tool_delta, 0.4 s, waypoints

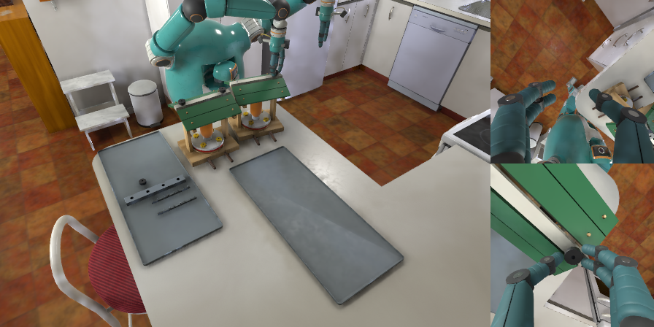R 122 610 1191, -1 100 -1, 38 1 92, 26, tips 0 -22 145, 12 22 146, -12 21 146. L 335 556 1366, 1 100 0, -29 0 -96, 50, tips 0 34 146, 12 -33 146, -12 -33 146. Base. Camera 874, 0 69 72, 100 0 0

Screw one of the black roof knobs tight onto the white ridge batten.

R498501500500499394509t500495501i500503500m500505500 L500500500500500500501t500500500i500500500m500500500 B500500500
